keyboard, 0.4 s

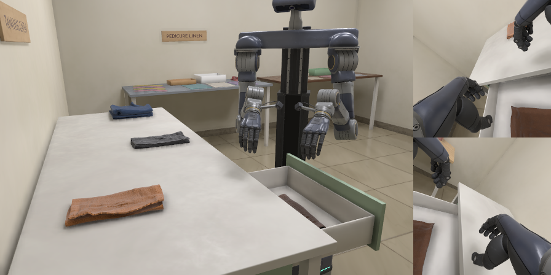R 169 393 1166, -8 98 -18, -18 -20 -96, 47, tips 15 16 125, 21 77 125, 4 78 126, -13 77 121, -28 80 109. L 356 393 1083, -9 98 -19, 60 20 78, 47, tips 15 -16 124, 21 -78 125, 4 -77 125, -13 -78 122, -27 -80 110. Base. Camera 1301, -1 28 96, 100 3 0

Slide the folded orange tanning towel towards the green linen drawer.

B 35 -104 12.0
